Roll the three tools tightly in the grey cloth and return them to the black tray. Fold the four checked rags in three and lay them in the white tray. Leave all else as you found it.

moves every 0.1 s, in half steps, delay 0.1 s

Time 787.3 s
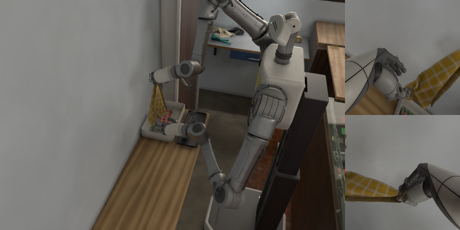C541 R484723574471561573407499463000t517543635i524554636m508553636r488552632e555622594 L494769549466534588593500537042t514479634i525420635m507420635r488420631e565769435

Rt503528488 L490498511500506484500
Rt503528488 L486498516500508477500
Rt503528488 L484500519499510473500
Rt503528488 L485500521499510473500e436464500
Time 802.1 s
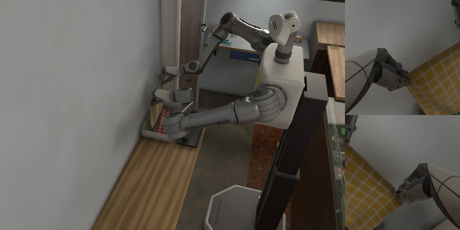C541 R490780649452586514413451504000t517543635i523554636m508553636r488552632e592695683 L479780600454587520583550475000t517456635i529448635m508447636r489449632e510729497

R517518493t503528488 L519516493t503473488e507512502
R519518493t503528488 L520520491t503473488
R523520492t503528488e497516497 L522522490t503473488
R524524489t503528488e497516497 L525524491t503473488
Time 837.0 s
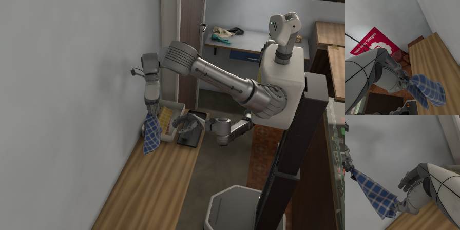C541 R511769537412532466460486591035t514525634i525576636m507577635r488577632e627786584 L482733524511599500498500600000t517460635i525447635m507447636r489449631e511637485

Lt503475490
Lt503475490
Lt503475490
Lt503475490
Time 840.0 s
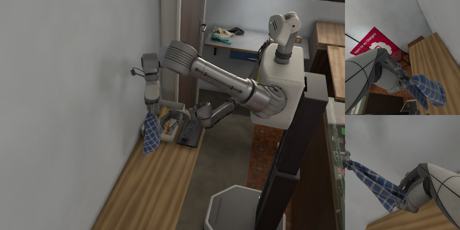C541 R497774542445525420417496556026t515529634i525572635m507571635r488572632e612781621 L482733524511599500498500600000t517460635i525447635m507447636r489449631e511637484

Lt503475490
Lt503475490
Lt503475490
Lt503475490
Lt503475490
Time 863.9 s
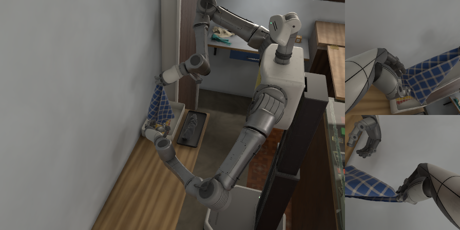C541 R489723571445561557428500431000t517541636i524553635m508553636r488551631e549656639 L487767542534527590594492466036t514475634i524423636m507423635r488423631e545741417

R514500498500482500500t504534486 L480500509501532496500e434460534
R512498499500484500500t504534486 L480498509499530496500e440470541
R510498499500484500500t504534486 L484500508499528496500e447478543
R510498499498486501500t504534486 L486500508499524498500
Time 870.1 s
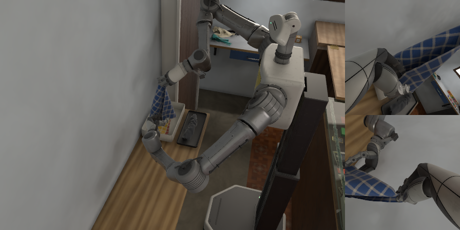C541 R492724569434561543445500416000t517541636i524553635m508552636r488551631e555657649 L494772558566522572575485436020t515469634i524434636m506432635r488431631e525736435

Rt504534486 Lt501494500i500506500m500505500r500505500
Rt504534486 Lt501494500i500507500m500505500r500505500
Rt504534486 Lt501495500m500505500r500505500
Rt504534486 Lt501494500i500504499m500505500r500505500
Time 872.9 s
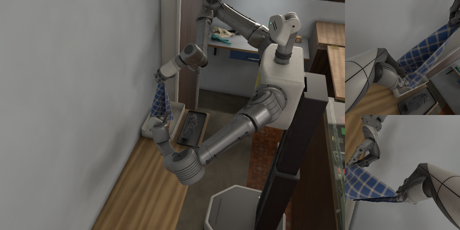C541 R490727578462581545423500436000t517542636i524553635m508552636r488551631e557655651 L496769553550552569585485449000t517457636i526446636m508446637r489449631e519713427

R500512537480524489500t504534486 L503480497475490515500t504469487e467402523
R500514539480524489500t504534486 L502480499475492515500t504470487e471414530
R501516541479526489500t504534486 L501480502473492515500t504470487e470418537
R503520543479526491500t504534486 L498478509473492515500t504469487e472422549
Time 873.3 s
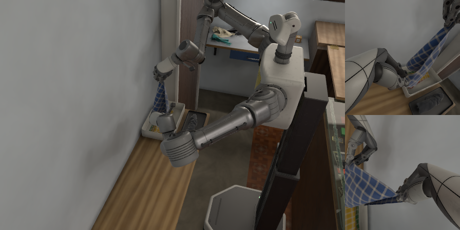C541 R490730586479590537412499452000t517542636i524553635m508552636r488551631e560657655 L495766551539569562590487458000t517457636i526446636m508446637r489449631e513694431

R502522547480526493500t504534486 L497478513473492515500t504469487e470420560
R503522549478526494500t504534486 L496478518473492515500t504469487
R506524552478526495500t504534486 L494478522473492515500t504470487e474432573
R508524554481524497500t504534486 L493478527473492513500t504470487e476444575
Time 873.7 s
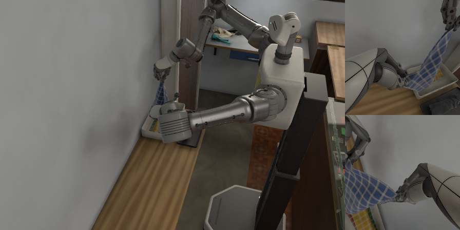C541 R490736596490596524404498471000t517542636i524553635m508552636r488551631e566662662 L493762553526583549594490467000t517457636i526446636m508446637r489449631e508677441

R509526551481522499500t504534486 L494480531473492513500t504470487
R509526549484520500500t504534486 L493482535475494515500t504469487
R509526549488520501500t504534486 L490484540477496514500t504469487
R508526547490518503500t504534486 L488484542479496514500t504470487
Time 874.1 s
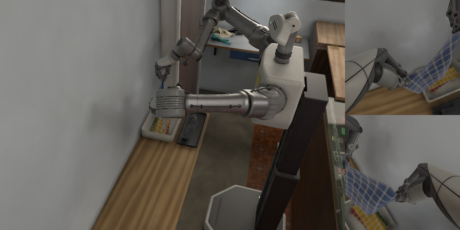C541 R492742607494599513401496488000t517542636i524553635m508552636r488551631e573668670 L490759559515593534596495473000t517457636i526446636m508446637r489449631e504665457

R508526547493516504500t504534486 L489486546481498515500t504470487
R509524549497512505500t504534486 L490490548484500517500t504470487e497472590
R509522551498510509500t504534486e533520522 L490492550488500518500t504469487
R511520549499508513500t504534486 L491494552491500521500t504469487
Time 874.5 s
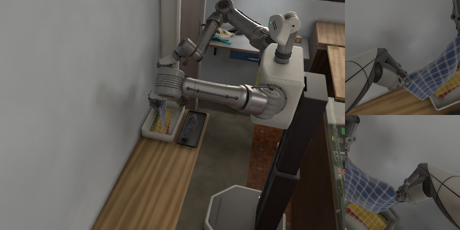C541 R493748618492599509400492499000t517542636i524553635m508552636r488551631e580674676 L487757569503598521597502475000t517457636i526446636m508446637r489449631e503658476

R509518549500508515500t504534486 L491496552494502522500t504470487
R507518550500506516500t504534486 L491500552495502522500t504470487
R505518548500506516500t504534486 L491502552497500521500t504470487e502516572
R505520550501506518500t504534486 L491504552498500523500t504470487
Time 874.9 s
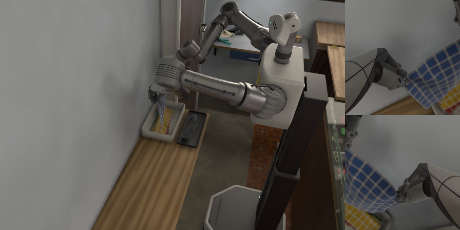C541 R494752629482598509402481504000t517542636i524553635m508552636r488551631e590680681 L484757580488598517595516474000t517457636i526446636m508446637r489449631e503659492

R505520550501504520500t504534486 L490506550498500523500t504470487
R502522547501502520500t504534486 L490510548500500523500t504470487
R497524544501502520500t504534486 L489514546502500524500t504470487e501554549
R492530539501502520500t504534486 L488522540506500523500t504470487e497570536
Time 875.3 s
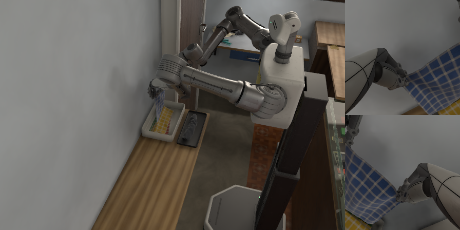C541 R494757641468594511406467507000t517542636i524553635m508552636r488551631e599688685 L480759592471595516591532473000t517457636i526446636m508446637r489449631e504663506

R486536535503500520500t504534486 L486532533508500521500t504470487e497574528
R484542527505500517500t504534486 L484540525507502519500t504470487
R485544521504500515500t504534486e500554494 L486542518504502515500t504470487e503572518
R489538511505498511500t504534486e496544493 L490536511505500511500t504470487e500566508
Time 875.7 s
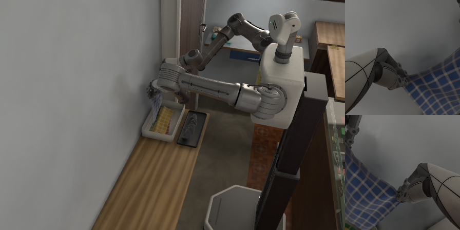C541 R490765648456589513411455506000t517541636i524553635m508552636r488551631e604698686 L476766600458589519585546474000t517457636i526446636m508446637r489449631e504678513

R493526504504498507500t504534486e496536493 L493526504504500507500t504470487e498552501
R498512501t504534486e497522495 L498512499t504470487e498532499
R501502496501500502500t504534486e495508497 L501502496t504470487
Rt504534486 Lt504470487
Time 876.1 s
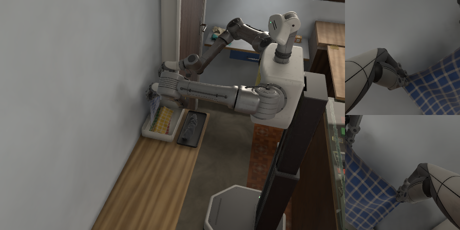C541 R488771650452587515413451505000t517541636i524553635m508552635r488551631e604705685 L474771601454587520583550475000t517457636i526446636m508446637r489449631e504688514

Rt504534486 L501498498t504470487
Rt504534486 Lt504470487
Rt504534486 Lt504470487
Rt504534486 L501498496t504470487
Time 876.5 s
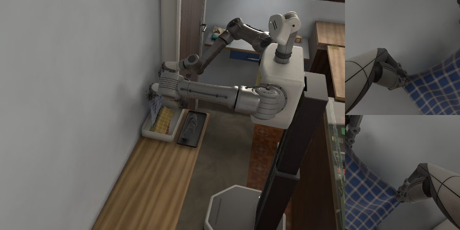C541 R488771650452586515413451505000t517541636i524553635m508552635r488551631e604705685 L474771601454587521583550475000t517457636i526446636m508446637r489449631e504688514

R500496494t504534486 L500498494t504470487
Rt504534486 Lt504470487
Rt504534486 Lt504470487
Rt504534486 Lt504470487
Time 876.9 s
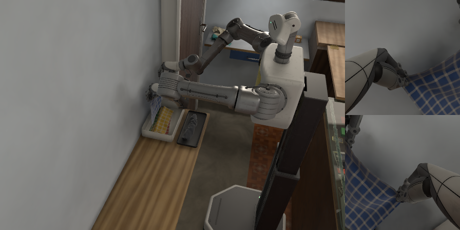C541 R488770649452586514413451505000t517541636i524553635m508552635r488551631e603705685 L474771601454587521583550475000t517457636i526446636m508446637r489449631e504688513

Rt504534486 Lt504470487
Rt504534486 Lt504470487
Rt504534486 Lt504470487
Rt504534486 Lt504470487
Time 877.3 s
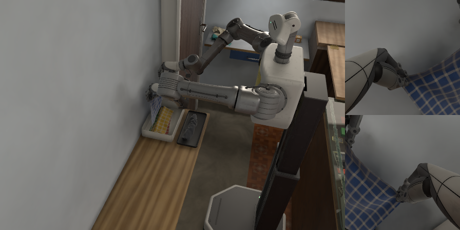C541 R488771650452586514413451505000t517541636i524553635m508552635r488551631e603705685 L474771601454587521583550475000t517457636i526446636m508446637r489449631e504688513

Rt504534486 Lt504470487
Rt504534486 Lt504470487
Rt504534486 Lt504470487
R503500495t504534486 Lt504470487
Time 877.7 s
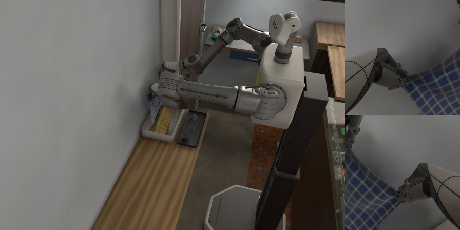C541 R488770650452586514413451505000t517541636i524553635m508552635r488551631e603705685 L474771601454587521583550475000t517457636i526446636m508446637r489449631e504688513

R505504495t504534486 L505502495t504470487
R507508494t504534486 L509506494t504470487
R507510496t504534486 L511506493t504470487
R507510496t504534486 L511508493t504470487
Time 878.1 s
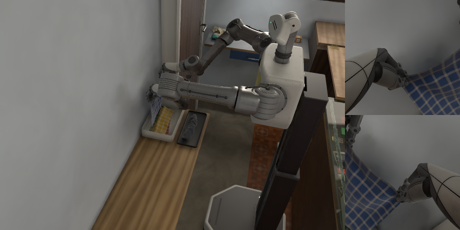C541 R489772649452586514413451505000t517541636i524553635m508552635r488551631e604706685 L475772600454587521583550475000t517457636i526446636m508446637r489449631e504689513

R507510496t504534486 L511508493t504470487
R505510497t504534486 L509508496t504470487
R503508497t504534486 L507510496t504470487
R505508497t504534486 L507510496t504470487
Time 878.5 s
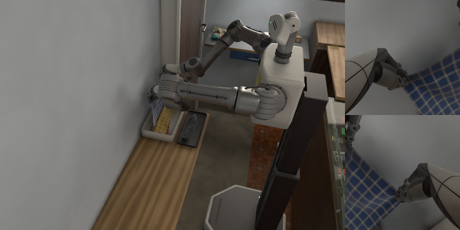C541 R490775649452586514413451505000t517541636i524553635m508552635r488551631e604708685 L477774600454587521583550475000t517457636i526446636m508446637r489449631e504691513

R509508494t504534486 L511510495t504470487
R511510493t504534486 L514510492t504470487e501522496
R513514494t504534486 L516514492t504470487e500530494
R515516494t504534486 L518516491t504470487e501532496
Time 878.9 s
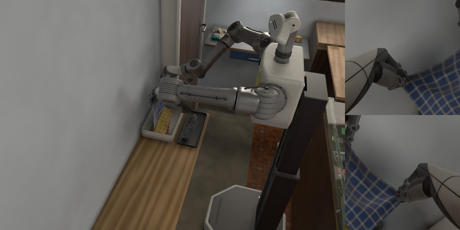C541 R492778648452586515413451505000t517541636i524553635m508552635r488551631e605711684 L479778599454587521583550475000t517457636i526446636m508446637r489449631e504695512

R517518493t504534486 L521518492t504470487e503532497
R519518493t504534486 L521520492t504470487e505526503
R522522490t504534486 L525524491t504470487e506524507
R527526491t504534486 L526526489t504470487e506526507
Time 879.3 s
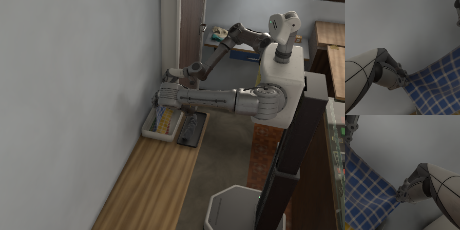C541 R495782647452586515413451505000t517541636i524553635m508552635r488551631e607713684 L483782598454587521583550475000t517457636i526446636m508446637r489449631e504700512

R527524491t504534486 L526524489t504470487e506524507
R525524491t504534486 L527524491t504470487
R523522492t504534486 L525522491t504470487
R519518493t504534486e501508498 L521520492t504470487
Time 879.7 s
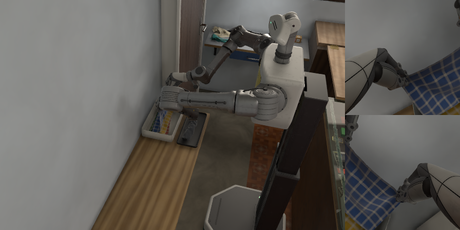C541 R500788646452586514413451505000t517541636i524553635m508552635r488551631e609717684 L489788596454587521583550475000t517457636i526446636m508446637r489449631e506705513

R516514492t504534486 L515514494t504470487
R511508493t504534486 L511510495t504470487e505524495
R507504496t504534486 L507504494t504470487
Rt504534486 L503498495t504470487
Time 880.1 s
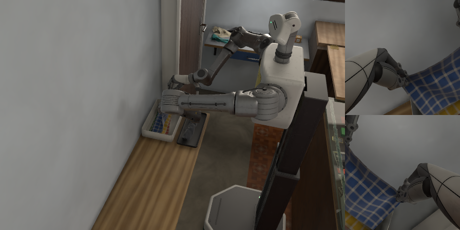C541 R503791645452586515413451505000t517541636i524553635m508552635r488551631e611718684 L492791595454587521583550475000t517457636i526446636m508446637r489449631e507710512

Rt504534486 Lt504470487
Rt504534486 Lt504470487
Rt504534486 Lt504470487
Rt504534486 Lt504470487
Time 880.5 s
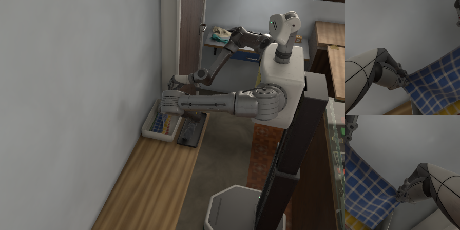C541 R503791645452586514413451505000t517541636i524553635m508552635r488551631e611718684 L492791595454587521583550475000t517457636i526446636m508446637r489449631e507710512

Rt504534486 Lt504470487
Rt504534486 Lt504470487
Rt504534486 Lt504470487
R501498498t504534486 L501500498t504470487
R503502497500498500500t504534486 L503504497t504470487
R503508497502496499500t504534486 L507508496t504470487
R503510497t504534486 L507510496t504470487
R503512495t504534486 L503512497t504470487
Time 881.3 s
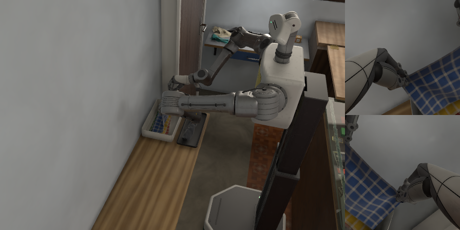C541 R504792645452587514413451503000t517541636i524553635m508552635r488551631e611719684 L492792595454587521583550475000t517457636i526446636m508446637r489449631e507711512

R497512497499500498500t504534486 L498512499499500498500t504470487
R492514500499500496500t504534486 L494514500499500496500t504470487
R488514501499500496500t504534486 L490516501499500496500t504470487
R486514502499500496500t504534486 L486516502499500496500t504470487e502502506
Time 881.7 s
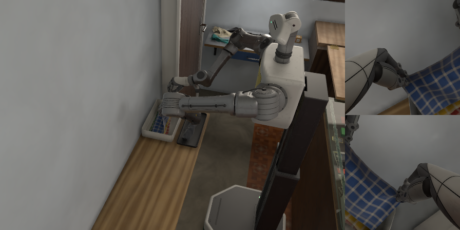C541 R503796645453587514412452503000t517541636i524553635m508552635r488551631e610721683 L492795595456587520584548475000t517457636i526446636m508446637r489449631e507713512

R486514502t504534486 L484514502t504470487
R485516504t504534486 L484514502t504470487
R483516505501500502500t504534486 L482516503t504470487
R480516503t504534486 L480518503501500502500t504470487e509530494
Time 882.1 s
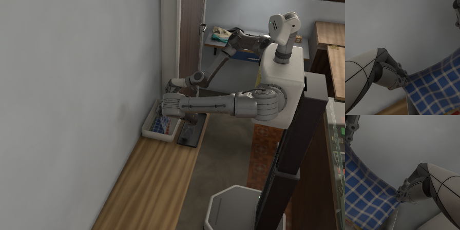C541 R499800646455588513411454503000t517541636i524553635m508552635r488551631e607723681 L488799596457588520585547475000t517457636i526446636m508446637r489449631e508714513

R480516503t504534486 L478518504t504470487e510538489
R478516504502500501500t504534486 L478518504503500503500t504470487e510534491
R480518503501500504500t504534486 L480516503t504470487e512536491
R482518503501500504500t504534486 L482516503t504470487e512536491
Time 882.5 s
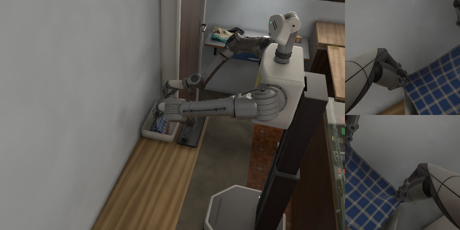C541 R494804647454588514412453503000t517541636i524553635m508552635r488551631e604727679 L483804598456588520584548475000t517457636i526446636m508446637r489449631e510721511

R486516502501500504500t504534486 L484518500501500504500t504470487e512530497
R488516501501500504500t504534486 L486518502502500506500t504470487e514526505
R490518501502500506500t504534486 L490520503503500505500t504470487e516530504
R490520503502500508500t504534486 L490520501504500507500t504470487e519536503
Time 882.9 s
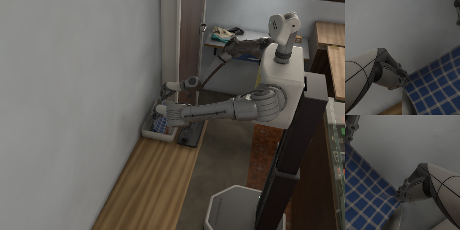C541 R490808648452586514413451502000t517541636i524553635m508552635r488551631e603732676 L479808599454587520583550475000t517457636i526446636m508446637r489449631e512727510

R494522500503500510500t504534486 L491522498503500512500t504470487e523540502
R496520499505500511500t504534486 L494520500503500512500t504470487e524538504
R498516499504500509500t504534486 L498518499504500509500t504470487
R499510498502500508500t504534486 L499510498504500507500t504470487
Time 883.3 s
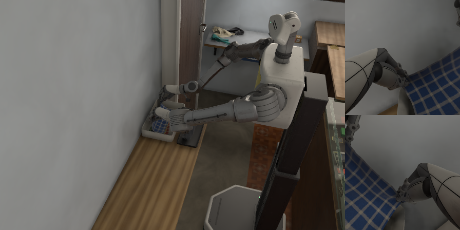C541 R488814649445582516417444501000t517541636i524552635m508552635r488551631e602739672 L476813600448582522579556477000t517457636i526446636m508446637r489449631e517736511

Rt504534486 L501504498t504470487
R501498498t504534486 Lt504470487
Rt504534486 Lt504470487
R501498498t504534486 Lt504470487
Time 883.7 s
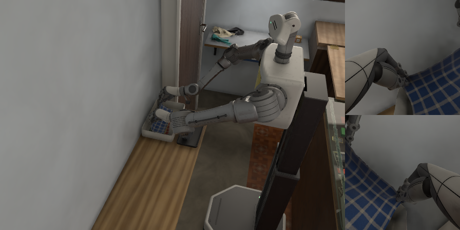C541 R488815649443581517418442501000t517541636i524552635m508552635r488551631e602740671 L476815600446581523578559477000t517457636i526446636m508446637r489449631e518738511

Rt504534486 Lt504470487
Rt504534486 Lt504470487
Rt504534486 Lt504470487
Rt504534486 Lt504470487
R501498498t504534486 L501498498t504470487
R503502497501500502500t504534486 L501504498501500502500t504470487
R505508497501502504500t504534486 L503510497501500504500t504470487
R505514497499502504500t504534486 L505514497502500506500t504470487
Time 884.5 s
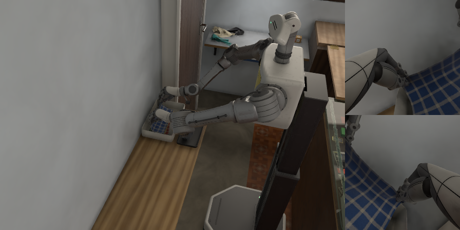C541 R488816649443580517419442501000t517541636i524552635m508552635r488551631e603741671 L476815600445581523578559477000t517457636i526446636m508446637r489449631e519738511

R507516496500502506500t504534486 L505516497502500506500t504470487e521528501
R509516496500504506500t504534486 L509518496502502506500t504470487e522532498
R511514493499504504500t504534486 L509518496t504470487e521528501
R511512495499504504500t504534486 L509514494501500504500t504470487
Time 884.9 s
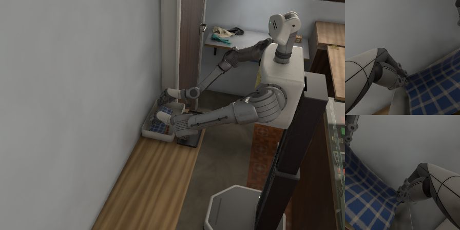C541 R489819649440578518421439503000t517541636i524552635m508552635r488551631e603744668 L477819600442578524575562478000t517457636i526446636m508446637r489449631e522743511

R513514494499504504500t504534486 L511512493501500504500t504470487
R517512493497504505500t504534486 L515512494501500504500t504470487
R517510493497506505500t504534486 L517512493503500503500t504470487
R519510493497506505500t504534486e502510493 L517510493t504470487
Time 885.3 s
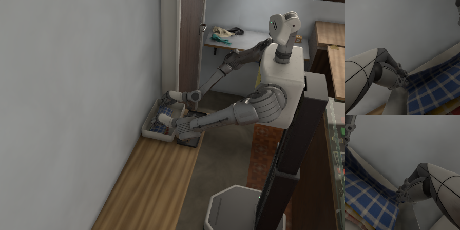C541 R491822648438576518423436506000t517541636i524552635m508552635r488551631e605748666 L479822599441577524573564478000t517457636i526446636m508446637r489449631e525747511

R519510493497504503500t504534486 L517510493501500502500t504470487
R521508492497504503500t504534486 L519508493501500504500t504470487
R523508492499504502500t504534486 L523508492t504470487e515518496
R525506491499504502500t504534486 L525508491t504470487e516522492
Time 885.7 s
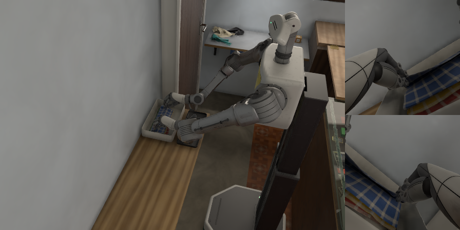C541 R495825647437575519425434511000t517541636i524553635m508552635r488551631e607750665 L483825598439575525572566479000t517457636i526446636m508446637r489449631e528750511

R524506489497504503500t504534486 L522506490501500502500t504470487e516520492
R520504491t504534486 L516504492t504470487
R513502494499502502500t504534486 L513502494t504470487
R507500496t504534486 Lt504470487
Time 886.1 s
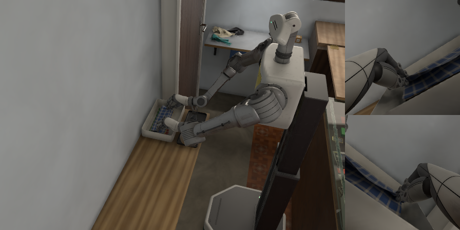C541 R500827646436574519427433514000t517541636i524553635m508552635r488551631e610751665 L487827597438574525571567479000t517457636i526446636m508446637r489449631e530754509

Rt504534486 Lt504470487
Rt504534486 L501498498t504470487
Rt504534486 Lt504470487
R501498498499500496500t504532487i497487494m498493496r500501500 L501498498499500496500t503471488i495516493m498509495r500499500
